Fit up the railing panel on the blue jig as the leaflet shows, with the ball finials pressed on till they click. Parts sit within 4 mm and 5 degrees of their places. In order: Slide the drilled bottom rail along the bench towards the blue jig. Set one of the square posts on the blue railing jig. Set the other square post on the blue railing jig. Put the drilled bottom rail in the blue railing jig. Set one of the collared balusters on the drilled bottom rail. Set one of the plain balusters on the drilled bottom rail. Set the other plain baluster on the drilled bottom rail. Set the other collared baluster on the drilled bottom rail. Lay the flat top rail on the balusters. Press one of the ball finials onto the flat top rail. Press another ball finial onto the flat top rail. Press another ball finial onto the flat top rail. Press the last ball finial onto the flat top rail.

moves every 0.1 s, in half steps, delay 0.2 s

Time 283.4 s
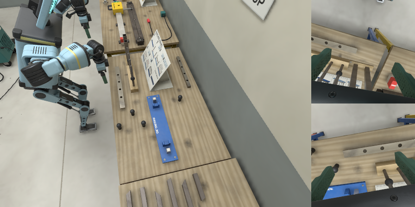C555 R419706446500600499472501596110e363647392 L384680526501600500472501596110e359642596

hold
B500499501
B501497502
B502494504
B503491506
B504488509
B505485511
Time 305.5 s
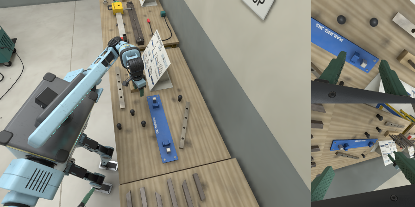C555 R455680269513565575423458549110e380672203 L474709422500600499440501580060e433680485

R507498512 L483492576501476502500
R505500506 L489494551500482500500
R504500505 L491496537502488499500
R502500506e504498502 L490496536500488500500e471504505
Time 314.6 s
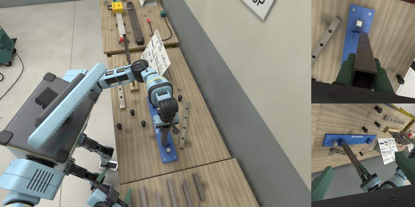C555 R463679284512565575423458548110e391665206 L516706347500600501402500478030e482667413

L515496491e499498483
hold
hold
hold
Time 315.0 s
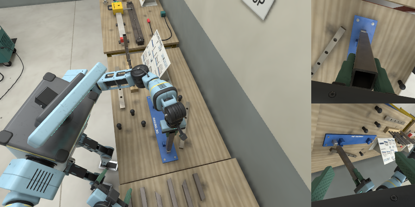C555 R463679284512565575423458548110e391665206 L520706344500600500402500478030e482667408

L498512497499500498500
L496526495
L498528497
L499520498
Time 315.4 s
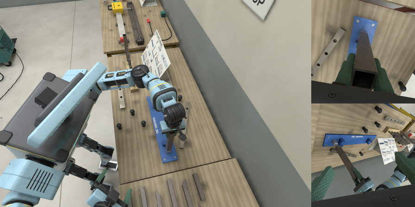C555 R463679284512565575423458548110e391665206 L520709343501600500402501478030e482669409

L500520500
L500522500
L499528498500502500500
L497532500
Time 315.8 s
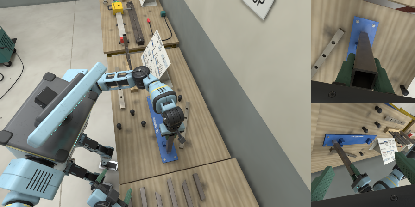C555 R463679284512565575423458548110e391665206 L520716343501600500402501478030e483672409

L498532501
L500526500
L499512498
hold
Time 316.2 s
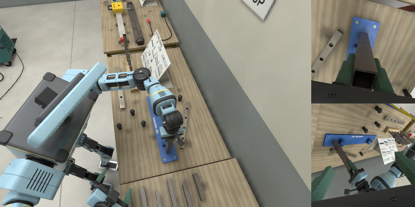C555 R463679284512565575423458548110e391665206 L520722343501600500402501479030e483675410

hold
hold
L500504500500500500530
hold
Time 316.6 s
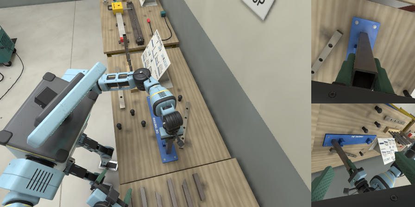C555 R463679284512565575423458548110e391665206 L520722343502600500402502479032e483675410

hold
hold
hold
hold
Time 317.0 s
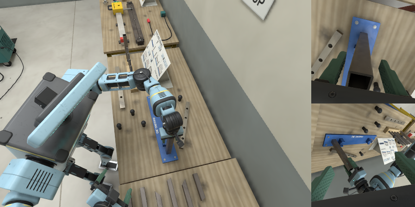C555 R463679284512565575423458548110e391665206 L520723343502600500402502479060e483676410

L500490500
L500470500
L497466512
L491482535
